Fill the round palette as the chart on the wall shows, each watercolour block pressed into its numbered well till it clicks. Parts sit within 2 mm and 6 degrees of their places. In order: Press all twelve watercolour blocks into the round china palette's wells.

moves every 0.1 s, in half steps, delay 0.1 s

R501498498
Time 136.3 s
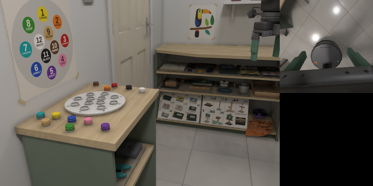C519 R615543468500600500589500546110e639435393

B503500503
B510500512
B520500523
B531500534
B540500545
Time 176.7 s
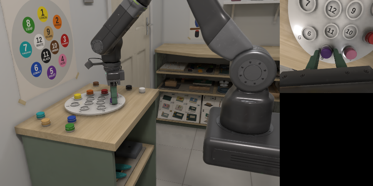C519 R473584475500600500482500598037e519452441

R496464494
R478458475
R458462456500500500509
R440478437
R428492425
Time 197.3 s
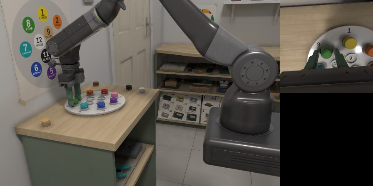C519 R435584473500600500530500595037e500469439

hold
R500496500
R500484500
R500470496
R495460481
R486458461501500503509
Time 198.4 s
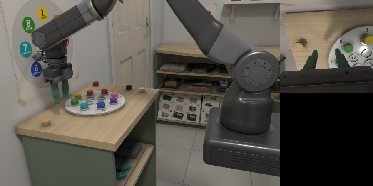C519 R425575452498600501530500595046e500466426

R472508433
R479508449
R486506463
R493504482
R500500496
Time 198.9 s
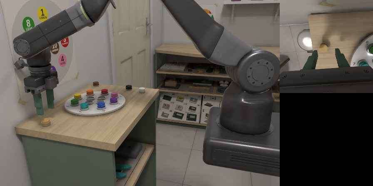C519 R419577438496600501530500595046e497469420

hold
hold
hold
hold
R502522496
R502542495500500500493
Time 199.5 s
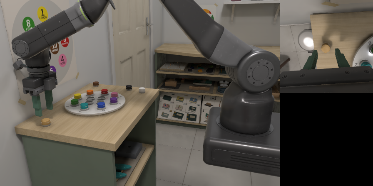C519 R418579437496600501530500595046e496470419

R502542496
R501528498
R503514499
hold
hold
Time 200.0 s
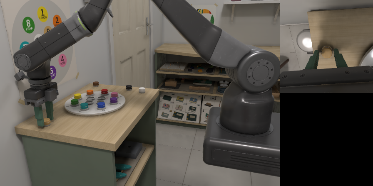C519 R418586436496600501530500595039e494473419

R502498501500500500461
hold
hold
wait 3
R502476501
R504452506
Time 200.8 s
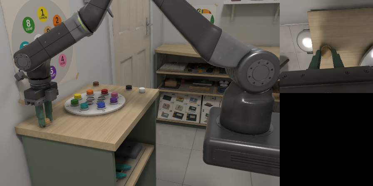C519 R418586436496600501530500595028e494473419

R514440523
R528444545
R541464570
R550488590
R555498598
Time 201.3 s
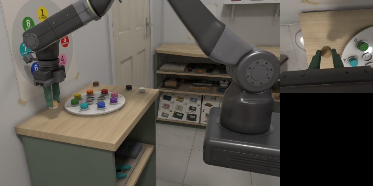C519 R425574448496600501530500595028e501465424

R556498597
R557498595
R555500594
R552504590
R547508582
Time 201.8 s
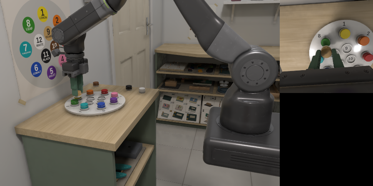C519 R440574475496600501530501595028e508460437

R538512563
R526512544
R514506523
hold
hold
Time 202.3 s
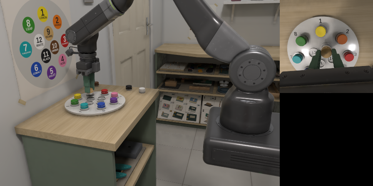C519 R447577488496600501530500595028e510461446

hold
R503510499
R503520497
R503522499
R503518499
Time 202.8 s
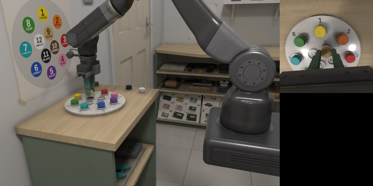C519 R447580488496600501530500595028e508462446

R503514499
R501512498
R501512498
R503510499
R502508501
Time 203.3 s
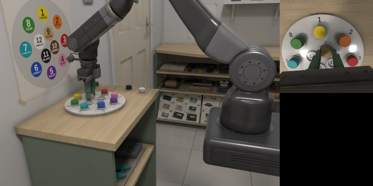C519 R448583488496600501530500595028e507464447

hold
hold
R501506498502500501514
R501502498502500501509
R503502499500500500500
hold
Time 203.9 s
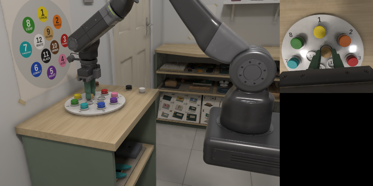C519 R448583488496600501530500595028e507464447

hold
hold
hold
R500496500
R500482500
R501468503
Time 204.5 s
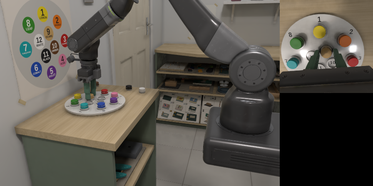C519 R447583488496600501530500595037e508463447

R501460522501500503500
R499460548501500507509
R497474577503500508500
R494490598503500508500
R493498606503500508500
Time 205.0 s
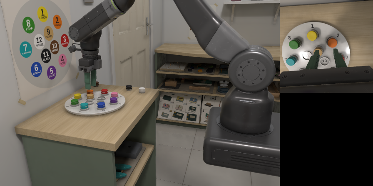C519 R447575501491600503530500595037e511463454

R495498607503500508500
R496500605503500508500
R496502603503500508500
R497504592503500508500
R497506577503500508500
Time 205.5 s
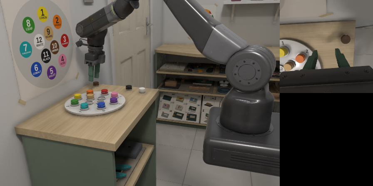C519 R445575527485599504530500595046e510471466

R497508557
R498508540
R498504519
hold
R503498499
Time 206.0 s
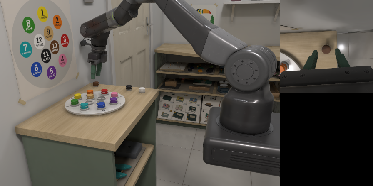C519 R444578542481598505530501595046e509479475

hold
R501502498
R500520496
R501538494502500501493
R501540494
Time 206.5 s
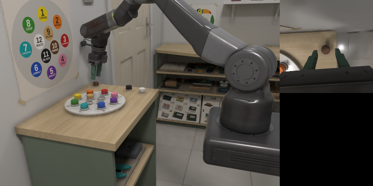C519 R444581542481598506530500595046e508481475

R502526496
R502512496
R501502498
hold
R503498499500500500461
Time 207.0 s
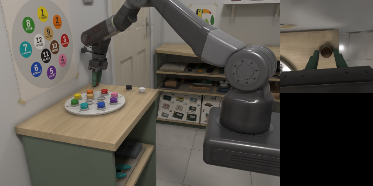C519 R444586542481598506530500595039e507483476

hold
R501498498
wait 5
R502498496
hold
hold
hold
R501478498
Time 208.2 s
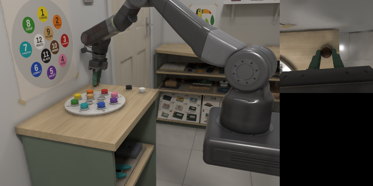C519 R444586542481598506530500595028e507483476

R501456494
R507442479
R512444457
R520460428
R526482405
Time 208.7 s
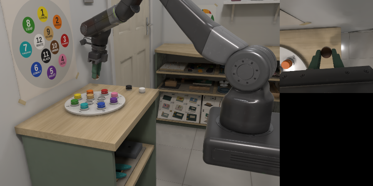C519 R447574532481598506530500595028e512471468

R531494394
R530498391
R530498391
R531500394
R529504404
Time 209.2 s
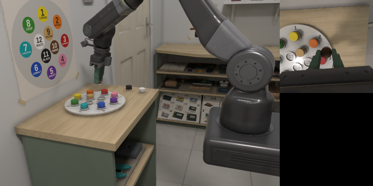C519 R454574506481598507530499595028e517458455

R524510419
R518512438
R513510455
R509506475
hold
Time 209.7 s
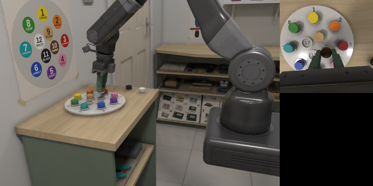C519 R459577488481598506530500595028e520452444

hold
R501498498
R501500498
R500508500
R502518501
R502522501
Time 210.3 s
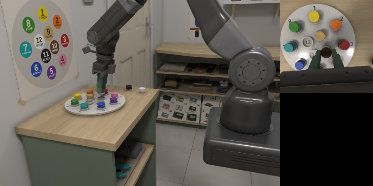C519 R459578488481598506530500595028e519453445

R500518500
R501514498
R503512499
R503512499
R501512498
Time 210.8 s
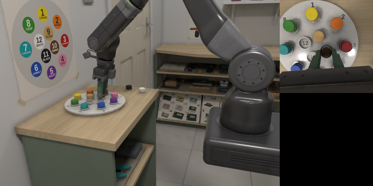C519 R459583488481598506530500595028e517455446

R501508498
hold
hold
R501504498500500500514
R501502498498500499509
hold
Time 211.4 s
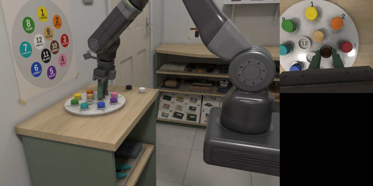C519 R459583488481598506530500595028e517455446

hold
hold
R501496498
R503480499
R505466504
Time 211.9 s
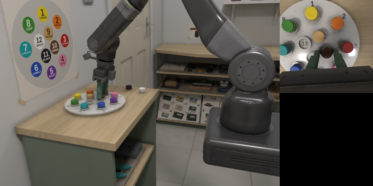C519 R459582488481598506530500595037e517455446

R519458521500500496500
R536462542498500490509
R553478564497500488500
R563492580495500487500
R570500585495500487500
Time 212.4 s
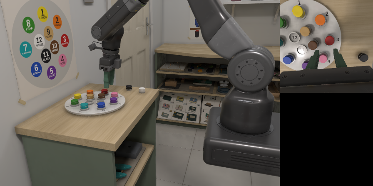C519 R470575502490599503530500595039e523453452

R568502584497500488500
R563504576497500488500
R554508565497500488500
R542510549
R529508534
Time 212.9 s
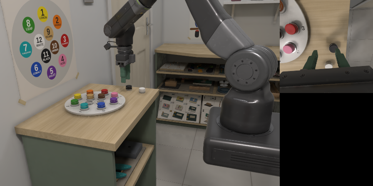C519 R484577520499600499530501595046e526456463

R517504516
hold
R501498498
hold
R501502498
R499522497
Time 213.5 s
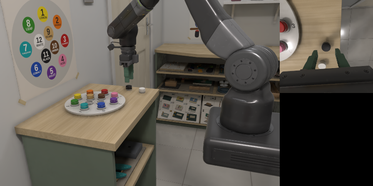C519 R487578524500600500530500595046e527457467

R497540497500500500493
R497540497
R499528497
R501514498
hold
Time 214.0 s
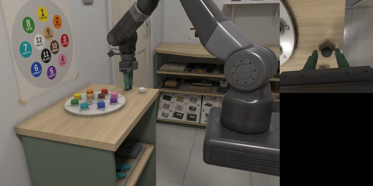C519 R486586524500600499530501595039e523462469

hold
R501496498500500500461
hold
hold
hold
